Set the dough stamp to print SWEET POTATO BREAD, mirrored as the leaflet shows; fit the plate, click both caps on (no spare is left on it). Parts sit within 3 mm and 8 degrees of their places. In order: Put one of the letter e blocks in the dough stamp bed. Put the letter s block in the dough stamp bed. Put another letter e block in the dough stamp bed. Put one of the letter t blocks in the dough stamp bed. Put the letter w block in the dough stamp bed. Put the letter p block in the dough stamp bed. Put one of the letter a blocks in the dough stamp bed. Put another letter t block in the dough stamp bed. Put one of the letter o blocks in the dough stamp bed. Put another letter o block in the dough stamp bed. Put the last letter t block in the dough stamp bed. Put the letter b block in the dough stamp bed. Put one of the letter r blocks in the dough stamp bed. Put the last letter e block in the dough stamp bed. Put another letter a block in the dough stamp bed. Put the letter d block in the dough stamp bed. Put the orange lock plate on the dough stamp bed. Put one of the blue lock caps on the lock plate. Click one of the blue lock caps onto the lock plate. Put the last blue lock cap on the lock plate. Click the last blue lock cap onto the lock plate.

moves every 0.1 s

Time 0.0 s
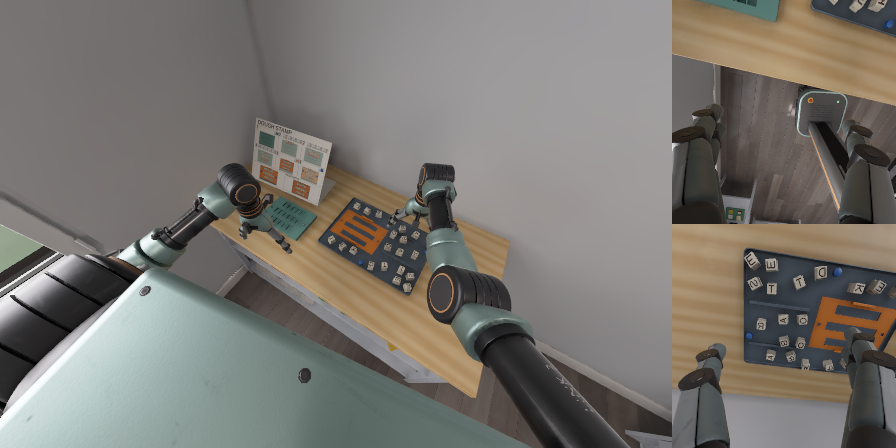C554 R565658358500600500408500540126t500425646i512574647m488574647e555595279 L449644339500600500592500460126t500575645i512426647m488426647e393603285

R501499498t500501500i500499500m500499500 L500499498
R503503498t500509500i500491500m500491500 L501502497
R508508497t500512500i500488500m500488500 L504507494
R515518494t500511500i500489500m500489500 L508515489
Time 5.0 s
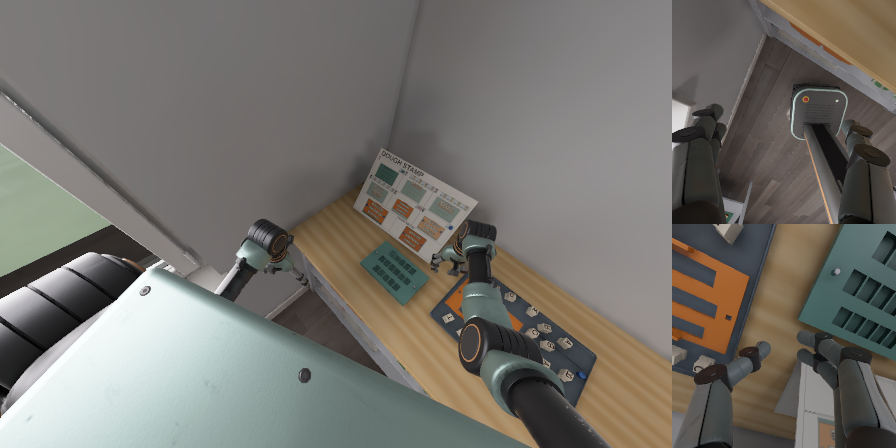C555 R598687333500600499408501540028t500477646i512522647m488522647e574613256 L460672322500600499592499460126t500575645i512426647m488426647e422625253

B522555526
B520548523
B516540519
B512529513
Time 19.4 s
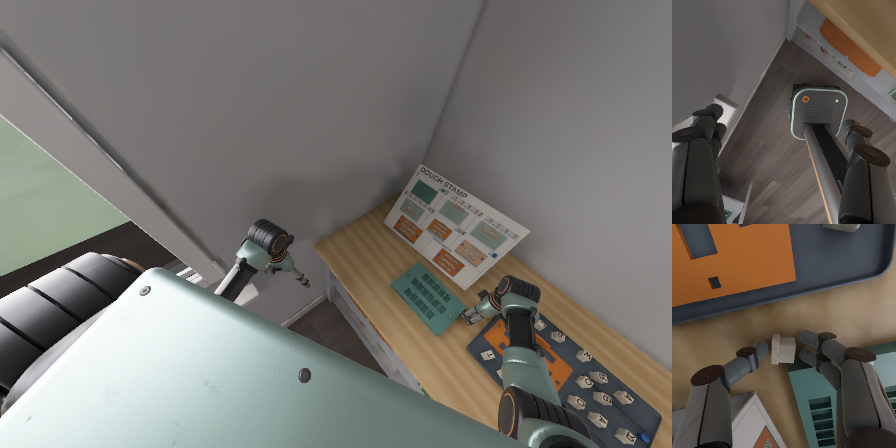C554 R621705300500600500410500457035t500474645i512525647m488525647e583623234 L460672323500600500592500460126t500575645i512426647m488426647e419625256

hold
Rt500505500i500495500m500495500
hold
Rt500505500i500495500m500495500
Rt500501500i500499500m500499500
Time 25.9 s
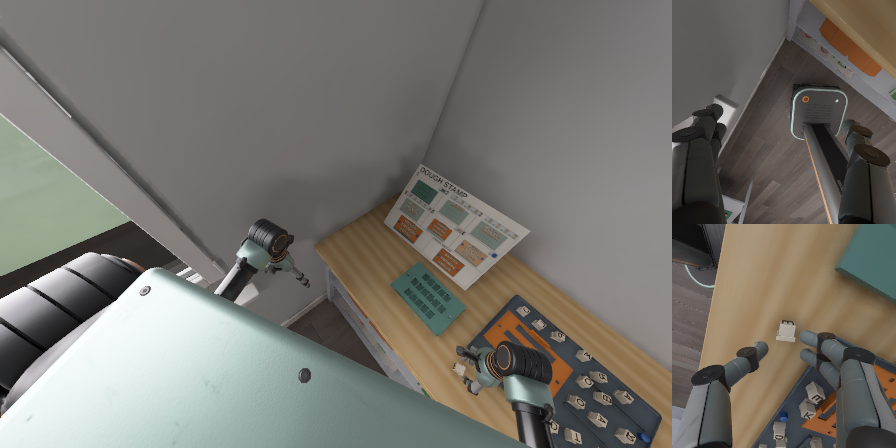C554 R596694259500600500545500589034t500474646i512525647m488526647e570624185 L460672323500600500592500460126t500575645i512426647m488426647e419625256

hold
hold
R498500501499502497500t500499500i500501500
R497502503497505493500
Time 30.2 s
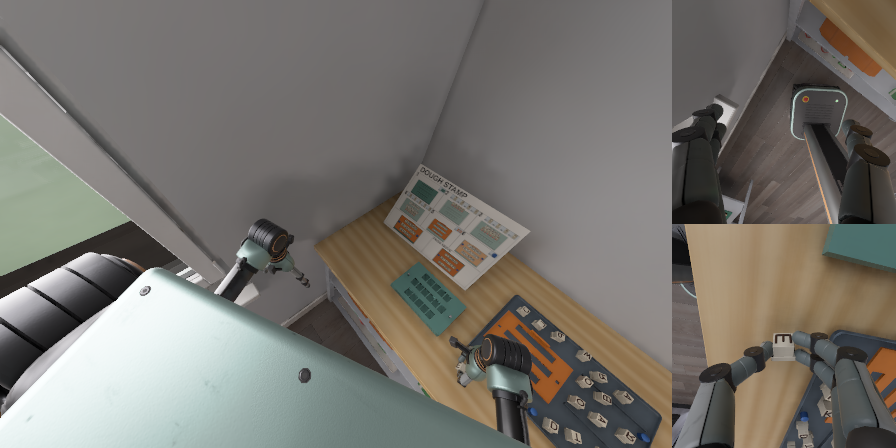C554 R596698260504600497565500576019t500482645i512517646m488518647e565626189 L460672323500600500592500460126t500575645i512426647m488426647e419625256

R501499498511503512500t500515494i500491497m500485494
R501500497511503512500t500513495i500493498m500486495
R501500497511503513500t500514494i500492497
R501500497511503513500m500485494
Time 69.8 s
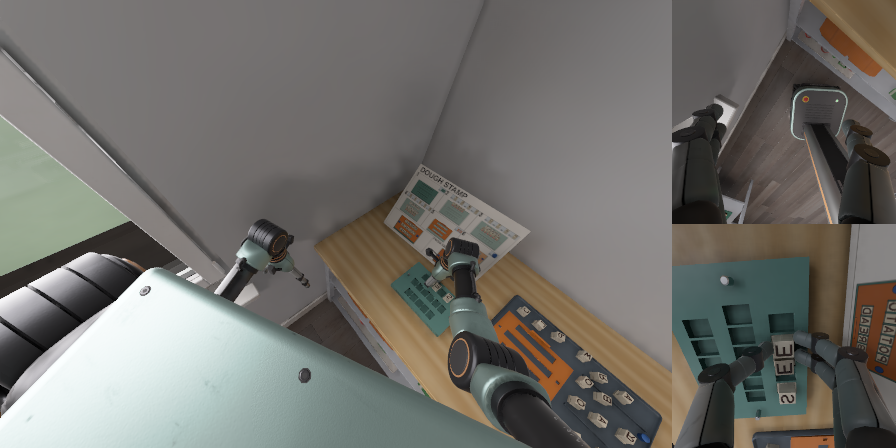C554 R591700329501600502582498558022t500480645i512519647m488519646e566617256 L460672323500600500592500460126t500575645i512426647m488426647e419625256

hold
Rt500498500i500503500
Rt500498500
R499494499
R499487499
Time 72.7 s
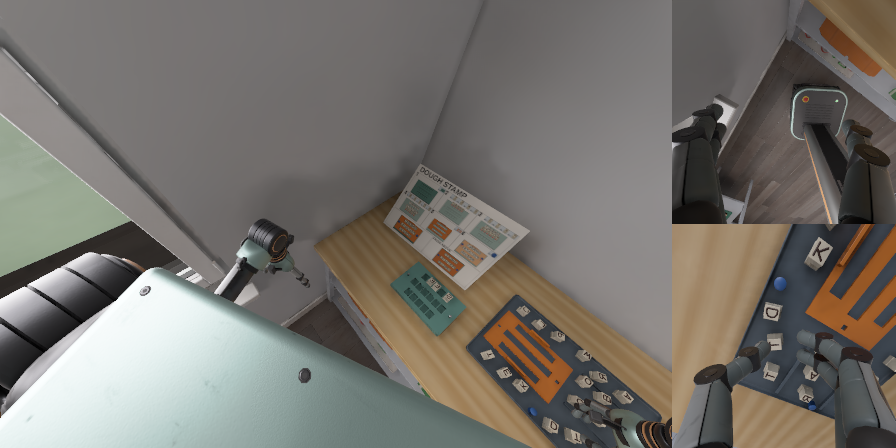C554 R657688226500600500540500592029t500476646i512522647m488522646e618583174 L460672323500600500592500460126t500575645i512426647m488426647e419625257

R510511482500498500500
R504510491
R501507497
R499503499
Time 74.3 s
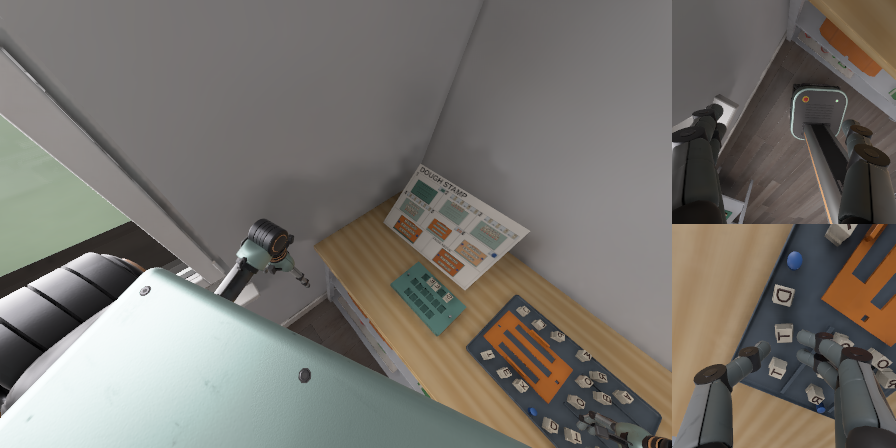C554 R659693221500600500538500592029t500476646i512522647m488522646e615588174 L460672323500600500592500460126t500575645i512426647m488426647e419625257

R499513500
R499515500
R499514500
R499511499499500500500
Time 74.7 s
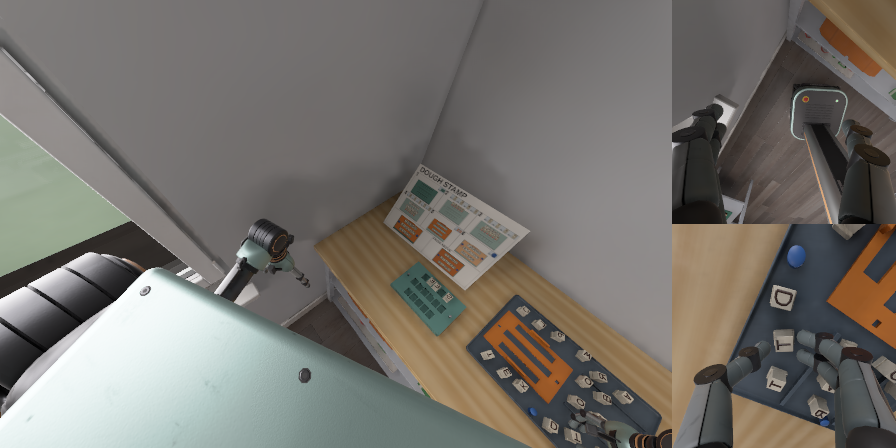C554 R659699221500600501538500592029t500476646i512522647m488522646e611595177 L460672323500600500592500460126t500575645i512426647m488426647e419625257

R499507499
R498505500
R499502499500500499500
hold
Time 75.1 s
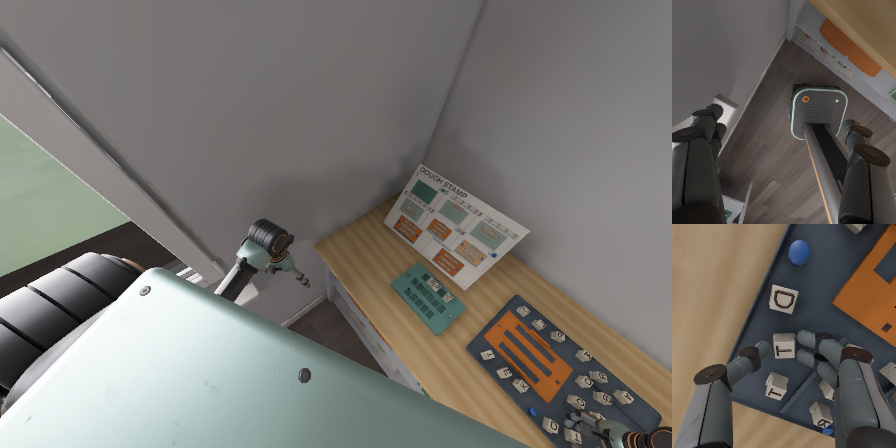C554 R659702221500600500538501592029t500476646i512522647m488522646e610598178 L460672323500600500592500460126t500575645i512426647m488426647e419625256

R499498500
hold
Rt500504500i500496500m500497500
Rt500505500i500495500m500496500
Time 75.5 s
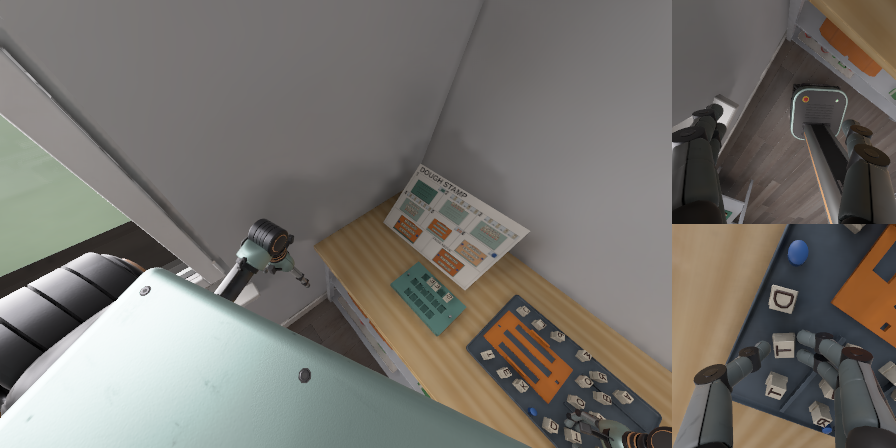C554 R659702221500600500538500592028t500477645i512522647m488522646e610598178 L460672323500600500592500460126t500575645i512426647m488426647e419625257

Rt500505500i500495500
Rt500501500i500499500m500499500
Rt500506498i500495498m500496499
Rt500512496i500491497m500492498
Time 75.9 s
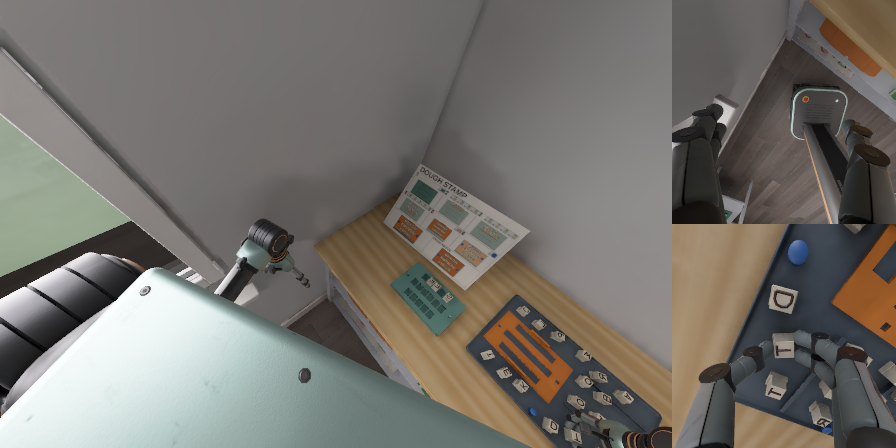C554 R659702221500600500538500592020t500481645i512518647m488519646e610598178 L460672323500600500592500460126t500575645i512426647m488426647e419625257

R499498499t500516493i500488495m500488496
R499491499t500514494i500489496
R499482500t500512495
R497470505500495500500t500511496m500490497
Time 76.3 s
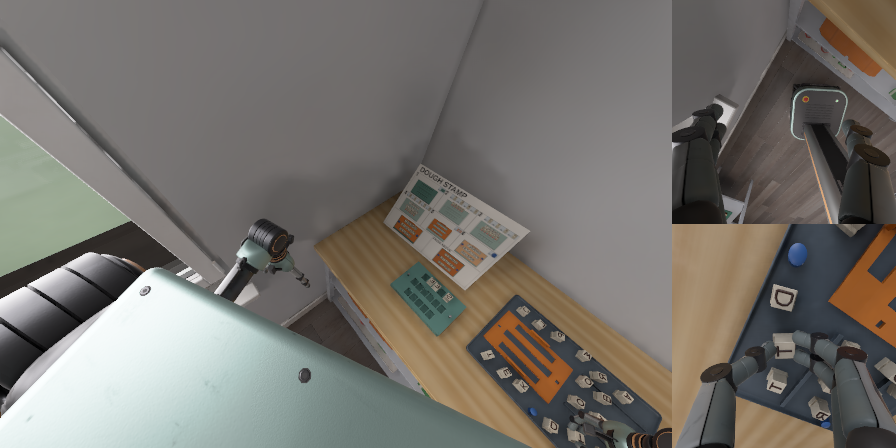C554 R659699221500600500538500592016t500484644i512517646m488517646e612594176 L460672323500600500592500460126t500575645i512426647m488426647e419625257

R491463513500490500500i500490497
R481469526500484500500m500491497
R472481538500479501500t500510496
R469492544500475501500i500491497m500492497
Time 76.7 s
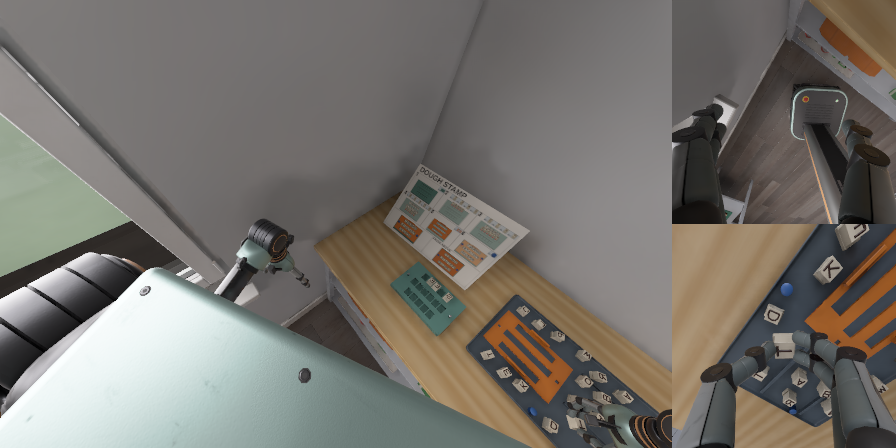C554 R652687232500600500517500598017t500483645i512517646m488517646e616586175 L460672323500600500592500460126t500575645i512426647m488426647e419625257

R469496546500473500500
R469499547500471500500t500509497i500492498
R470499546500470500500
R468499547501467500500m500493498
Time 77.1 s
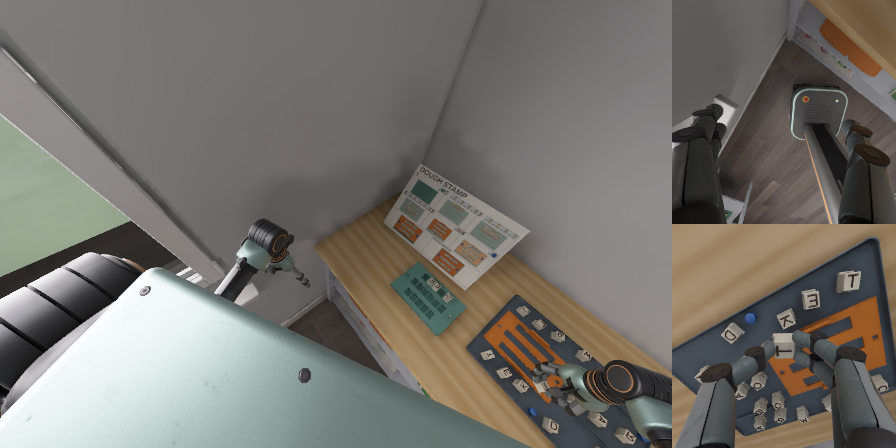C554 R640686251500600500476500597017t500483645i512517646m488517646e607604183 L460672323500600500592500460126t500575645i512426647m488426647e419625257

R468499547501466500500
R469499546500466500500t500508497i500493498
R469499546500465500500m500494498
R468499546500464499500t500507497
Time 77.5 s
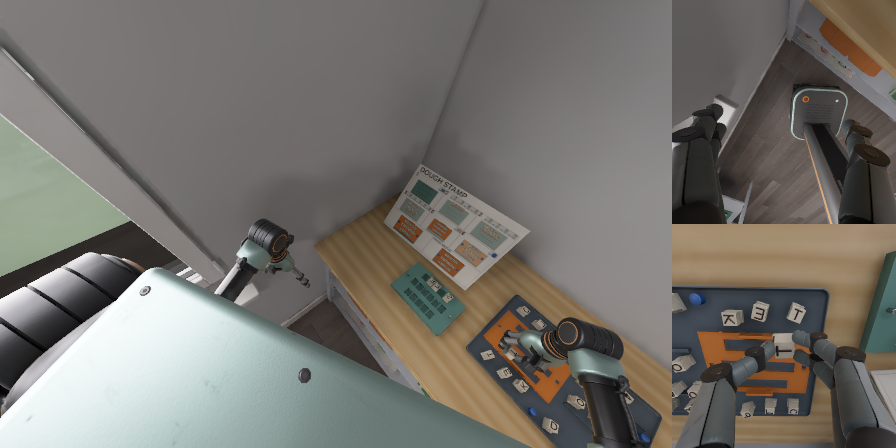C554 R628686271500600500432500574017t500483645i512517647m488517646e595619199 L460672323500600500592500460126t500575645i512426647m488426647e419625256

R468499546500464499500i500494498
R468499546500464500500t500507498
R469499545500465500500
R470499545500466500500
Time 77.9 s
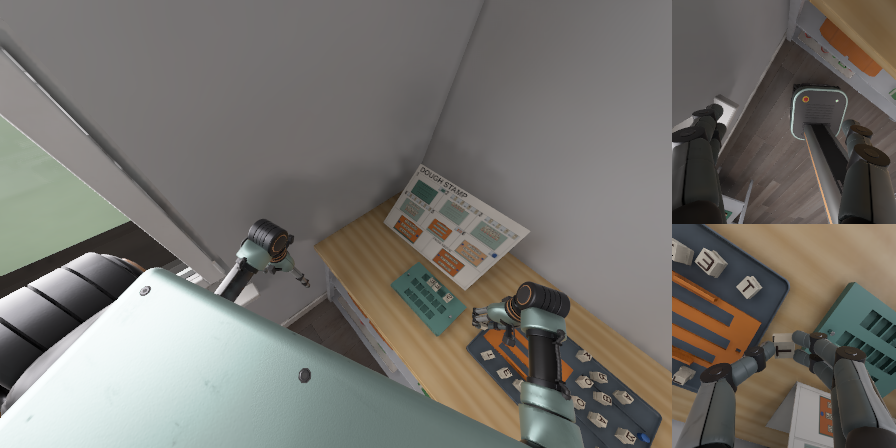C554 R616686288500600500407500536017t500482645i512517647m488517646e581626219 L460672323500600500592500460126t500575645i512426647m488426647e419625256

R470499546501467500500
R470499545501468500500
R469499544500469499500m500495498
R469499546500470499500t500506497i500495498
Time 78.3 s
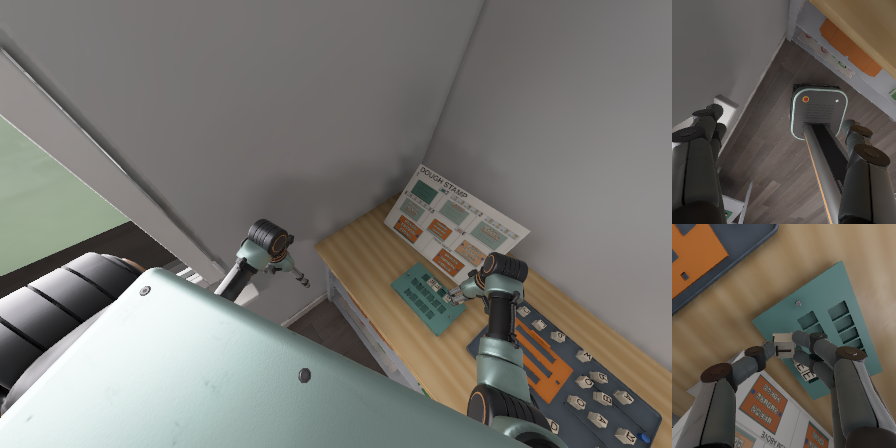C554 R604686308500600500401500489017t500482645i512517647m488517646e570625237 L460672323500600500592500460126t500575645i512426647m488426647e419625256

R470499544501473500500t500506498m500496499
R473501539501477500500
R477503534500481500500t500508497i500494498m500495498
R482506527500486500500m500494498
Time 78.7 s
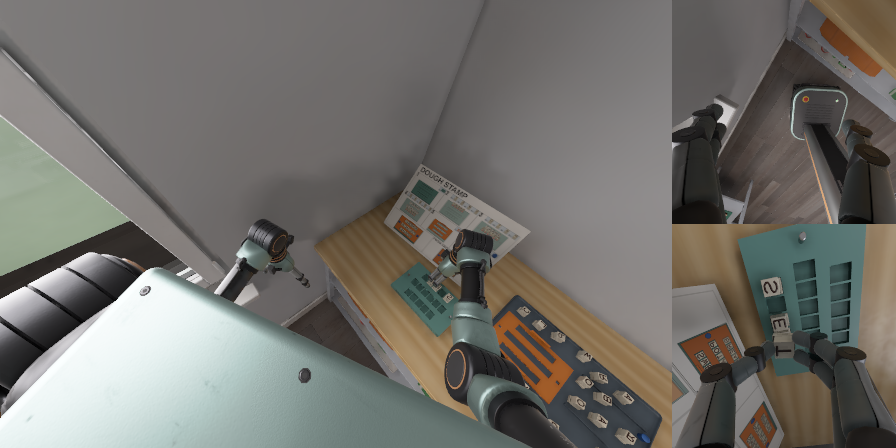C554 R591687327500600500413500451018t500482645i512517646m488517646e564619253 L460672323500600500592500460126t500575645i512426647m488426647e419625256

R487509520501490500500i500493498
R492510511501493500500t500508497
R497508504501496500500t500509497m500493498
R499505500
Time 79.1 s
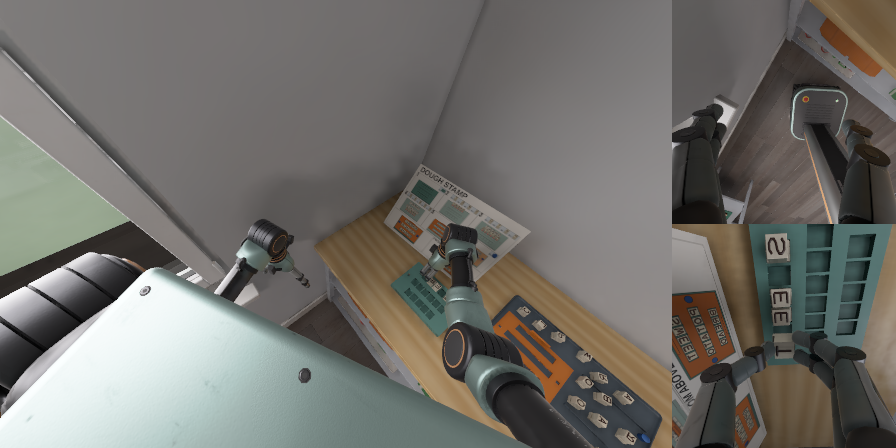C554 R587692333500600500419500441017t500483645i512517646m488517646e564615259 L460672323500600500592500460126t500575645i512426647m488426647e419625256

hold
hold
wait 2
Rt500508498m500494498
R501499498
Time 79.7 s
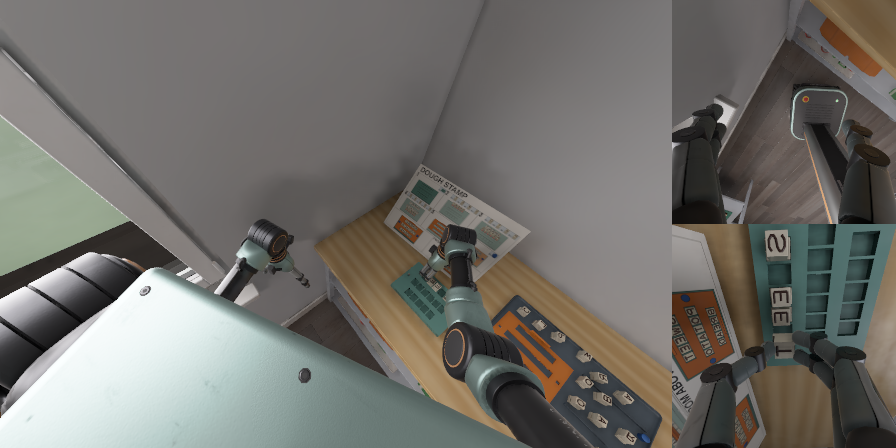C554 R587692334500600500419500441017t500483645i512517646m488517646e564615259 L460672323500600500592500460126t500575645i512426647m488426647e419625256

R502499498
Rt500507497i500494498
Rt500506498m500495499
Rt500505498i500495499m500496499
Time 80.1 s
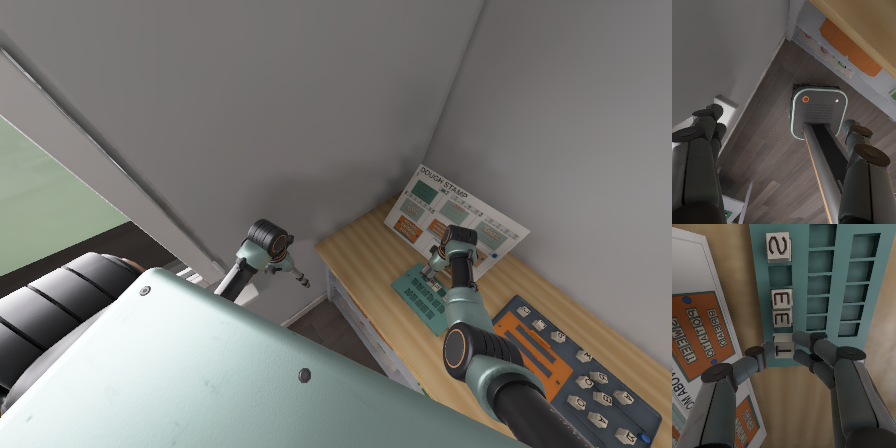C554 R588692333500600500419500441017t500482645i512517646m488517646e564615259 L460672323500600500592500460126t500575645i512426647m488426647e419625256

R500500499500499500500i500496499
R500504499
R501508499499498500500m500496499
R501511499499497500500t500504499
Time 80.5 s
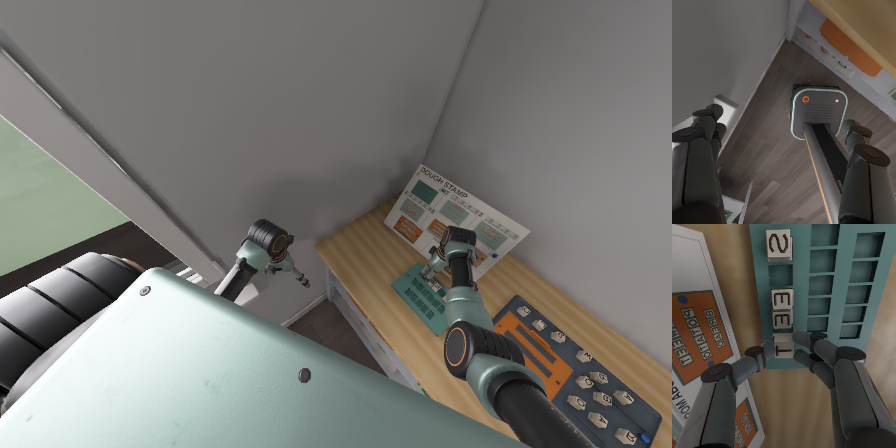C554 R588694334500600500420500440018t500482645i512517647m488517646e565614260 L460672323500600500592500460126t500575645i512426647m488426647e419625256

R501512499
R500511499500499499500
R500509499i500496499m500497499
R500506499i500497499
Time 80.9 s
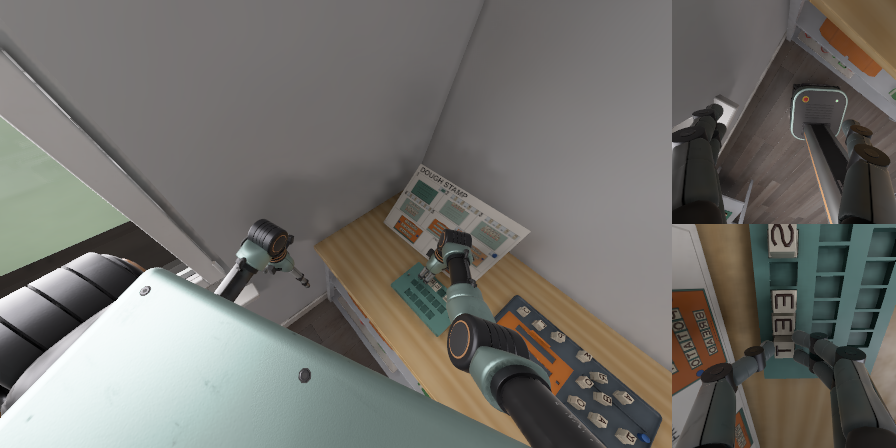C554 R588699334501600499422500438018t500482646i512517647m488517646e566612263 L460672323500600500592500460126t500575645i512426647m488426647e419625256

R501503499
Rt500503499m500498499
hold
Rm500497499
Rt500504499i500496499
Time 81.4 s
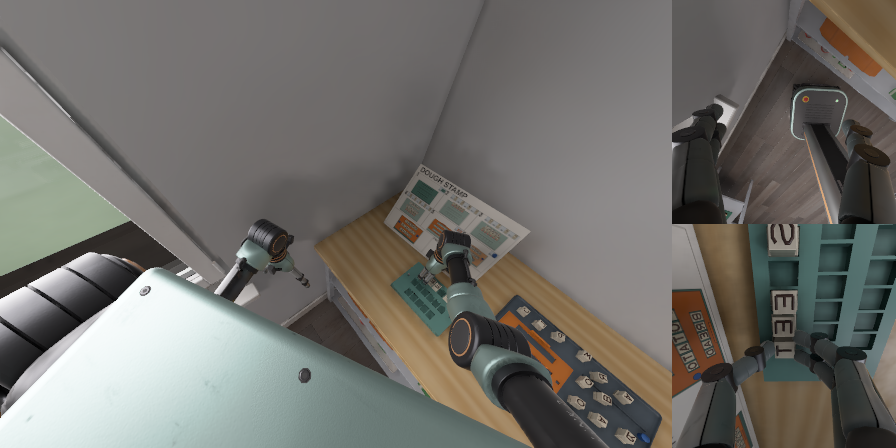C554 R588700334501600499422500438018t500482646i512518647m488518646e566612263 L460672323500600500592500460126t500575645i512426647m488426647e419625256

R500500499t500503499i500497499
Rt500501500i500499500m500499500
Rt500499500i500501500m500501500
Rt500497500i500502500m500502500
Rt500496500i500504500m500504500
Rt500496500i500504500m500504500
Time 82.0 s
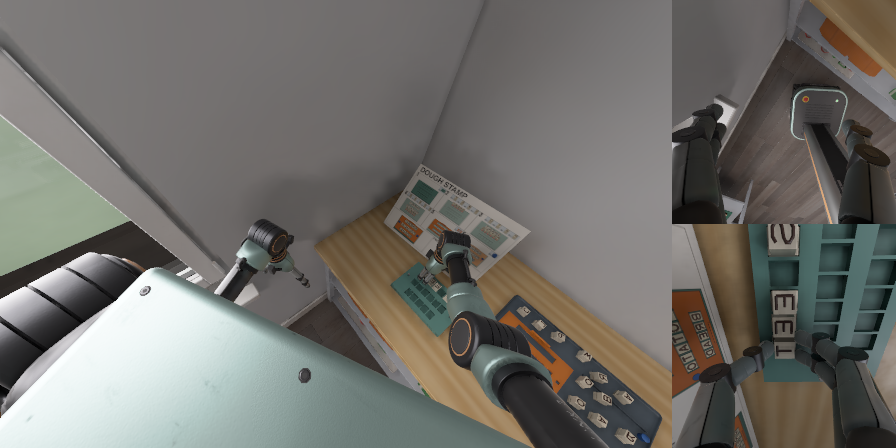C554 R588700334501600499422500438023t500480646i512520647m488520646e566611263 L460672323500600500592500460126t500575645i512426647m488426647e419625256

Rt500496500m500502500
Rm500501500
R500498498
R500492498
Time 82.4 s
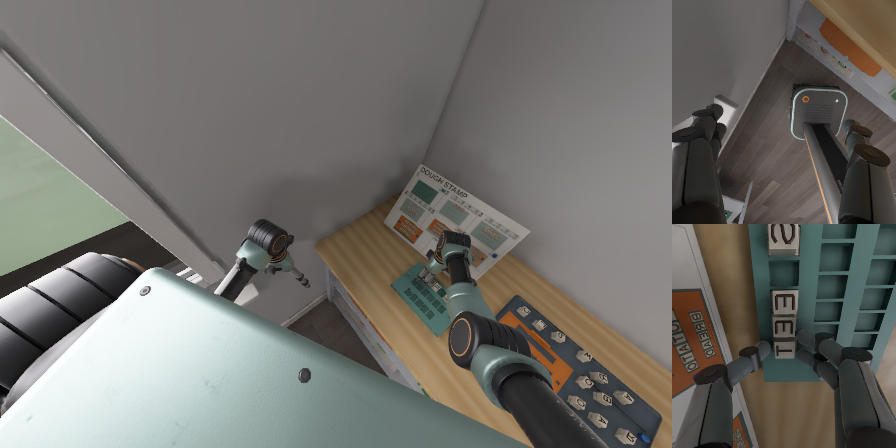C554 R588700334501600499422500438029t500476646i512523647m488522646e566612263 L460672323500600500592500460126t500575645i512426647m488426647e419625256

R500485498
R501474492
R503468482
R505473467
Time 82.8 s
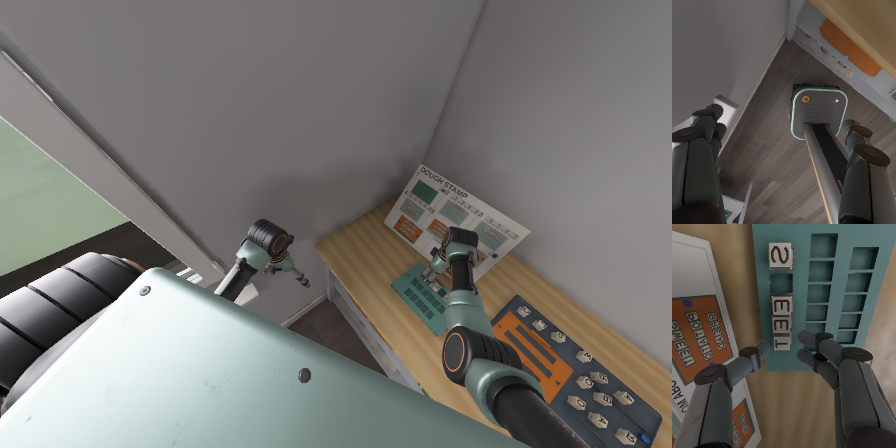C554 R588692331501600499422500438029t500476646i512523647m488522646e563617256 L460672323500600500592500460126t500575645i512426647m488426647e419625255

R507484457
R507492454
R507497459
R506500466
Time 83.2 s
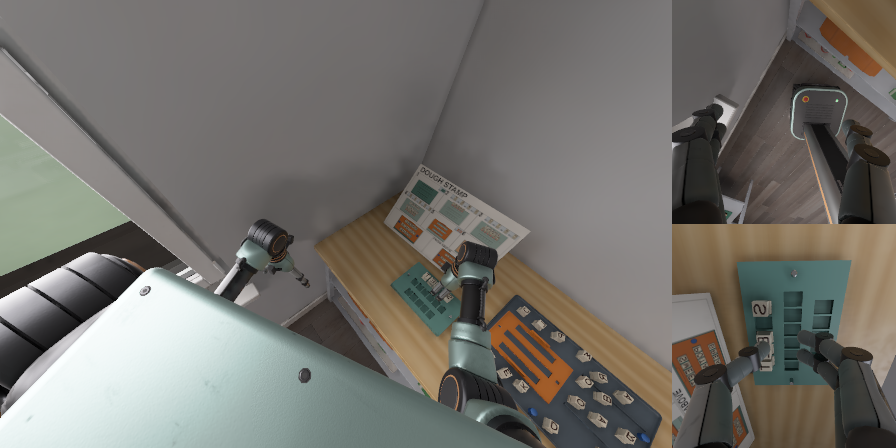C554 R591686316501600500422501438029t500476646i512523647m488522646e560626240 L460672323500600500592500460126t500575645i512426647m488426647e419625256

R504500474
R503499482
R502499489
R501500494
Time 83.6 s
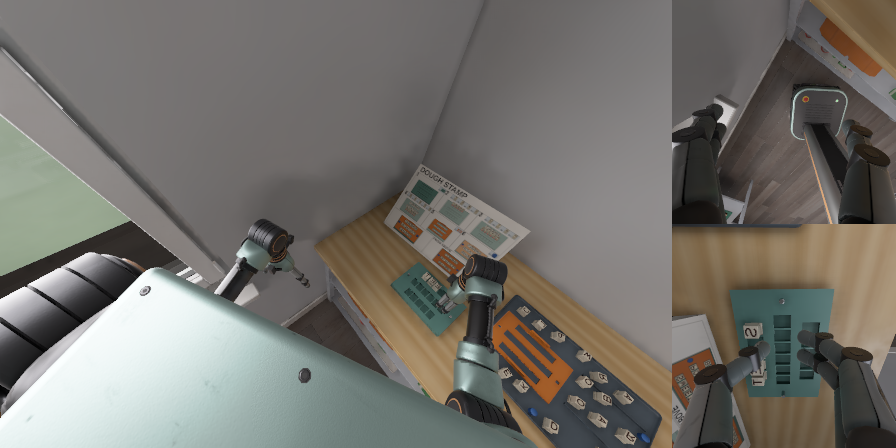C554 R592686305501600499422500438029t500476646i512523647m488522646e560628233 L460672323500600500592500460126t500575645i512426647m488426647e419625256

hold
hold
hold
B499499503
B495495511
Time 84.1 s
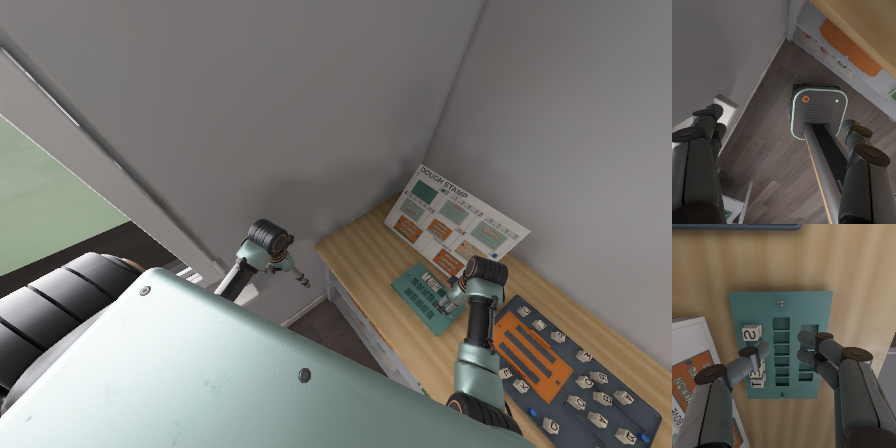C554 R592687305501600499422500438029t500476646i512523647m488522646e561628232 L460672323500600500592500460126t500575645i512426647m488426647e419625256

B490489523
B485483536
B481477548
B477472558
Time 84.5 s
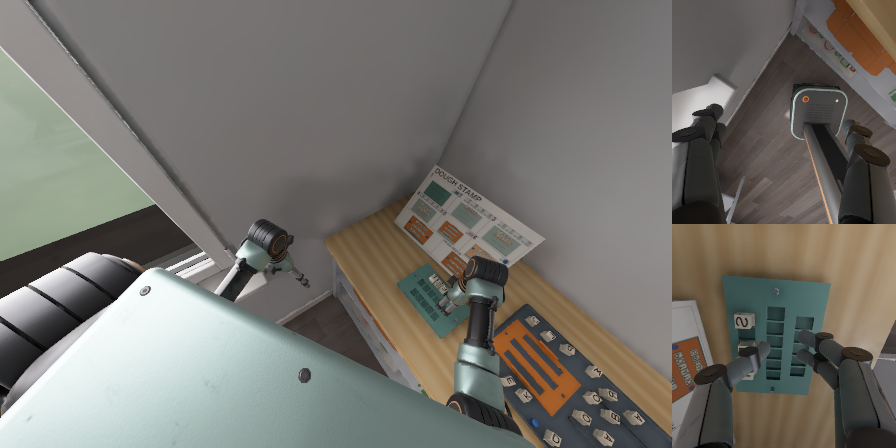C554 R593686304501600499422500438029t500476646i512523647m488522646e561628231 L460672322500600500592500460126t500575645i512426647m488426647e420625255

R501499498 B474468566
B472464574
B471463577
B470462579
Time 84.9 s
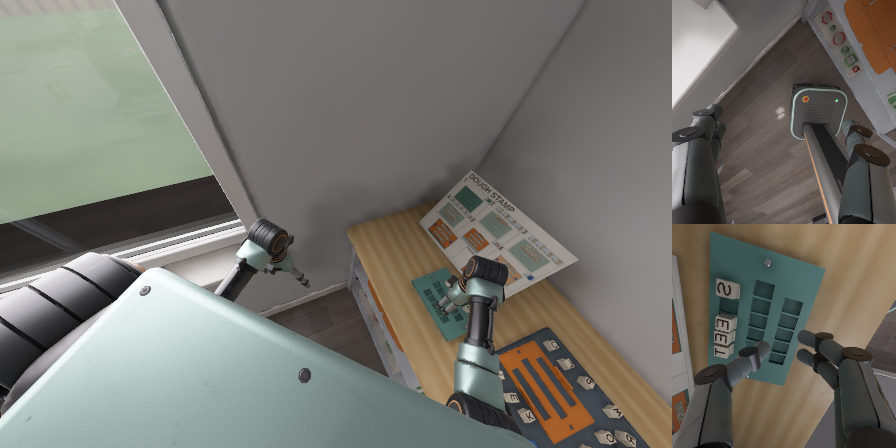C554 R593686305501600499422500438029t500476646i512523647m488522646e561628232 L460672323500600500592500460126t500575645i512426647m488426647e420625256

B470461579
B472463576
B472465573
B474468567
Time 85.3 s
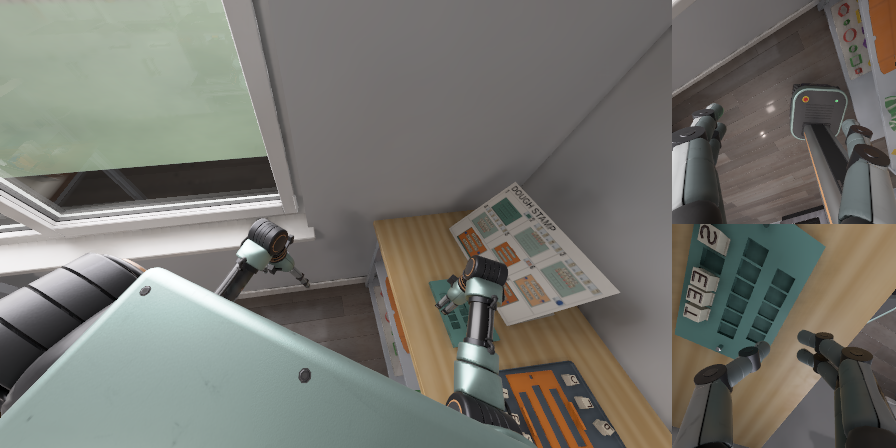C554 R592686305501600499422500438029t500476646i512523647m488522646e561628233 L460672323500600500592500460126t500575645i512426647m488426647e419625257

B477472558
B482478547
B486483536
B491489525
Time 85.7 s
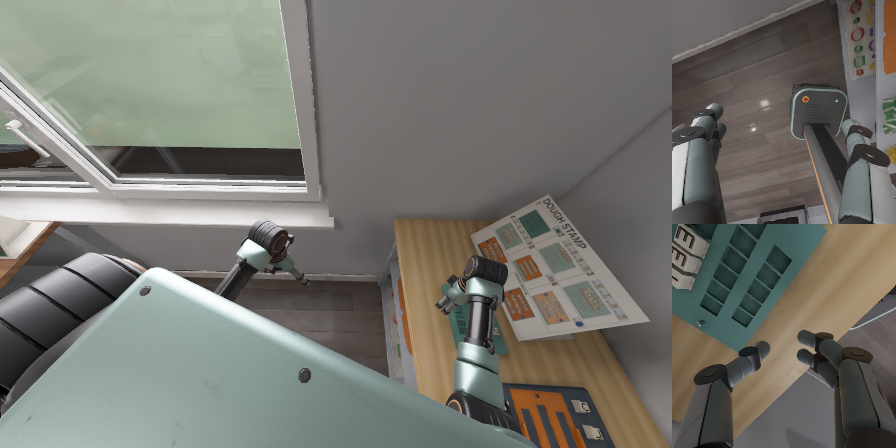C554 R592686306501600499422500438029t500476646i512523647m488522646e560628234 L460672324500600500592500460126t500575645i512426647m488426647e419625257

B496495512
hold
hold
hold
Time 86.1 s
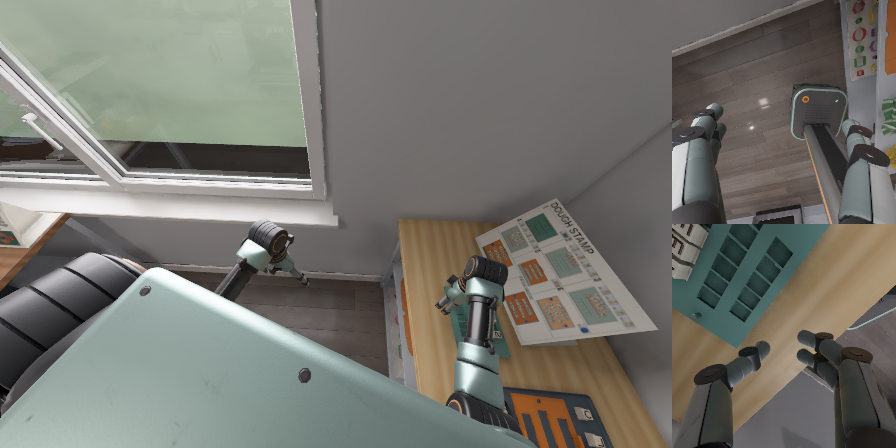C554 R592686305501600499422500438029t500476646i512523647m488522646e561628232 L460672323500600500592500460126t500575645i512426647m488426647e419625256

hold
hold
R505499492500503500500
R511499485500508500500
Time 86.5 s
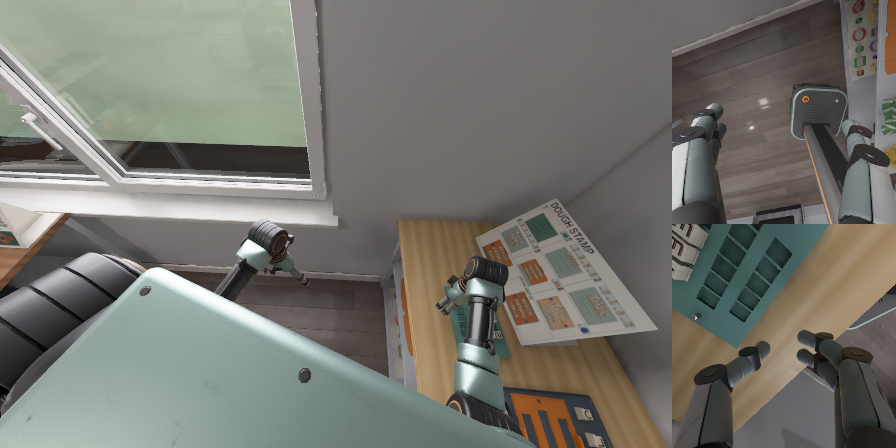C554 R593686304501600499421500439029t500476646i512523647m488522646e561628232 L460672323500600500592500460126t500575645i512426647m488426647e419625256

R519499473500517500500
R526500463500524500500
R531500455501531500500
R533499454501536500500
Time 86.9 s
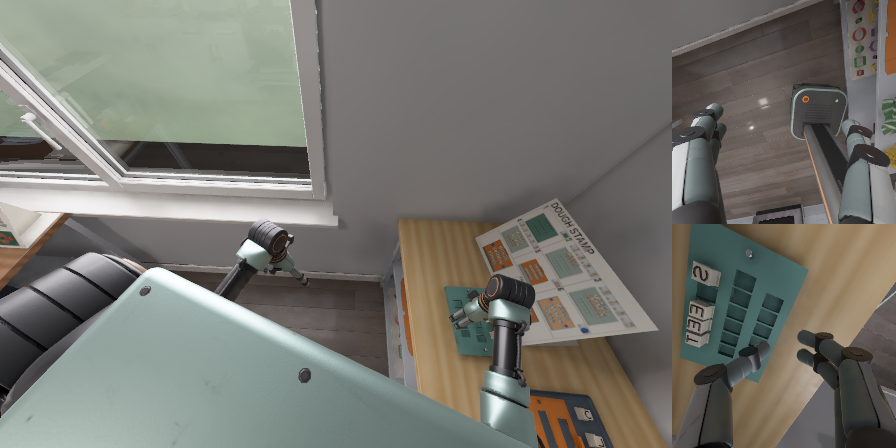C554 R601686292501600499407501462029t500476646i512523647m488522646e571629217 L460672323500600500592500460126t500575645i512426647m488426647e419625256

R533499454500539501500
R533499455500541501500
R533499454500544500500
R532500454500546500500
